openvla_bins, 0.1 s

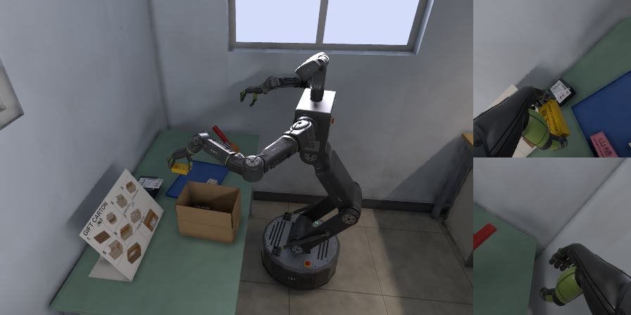R 65 -354 2068, -34 70 62, -88 -47 5, 50, tips 15 14 125, 21 80 126, 4 79 125, -12 80 122, -27 81 110. L -275 44 1621, -9 80 59, 95 24 -18, 76, tips 15 -3 125, 21 -94 126, 4 -93 125, -13 -93 121, -27 -91 108. Base. Camera 1177, -1 -82 -57

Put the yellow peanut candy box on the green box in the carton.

128 128 128 128 128 128 133 128 128 128 128 128 128 128 128 128 128 128 128 128 128 128 134 133 113 129 126 128 161 128 128 128 128 128 128 128 128 128 128 128 128 128 128 128 128 128 128
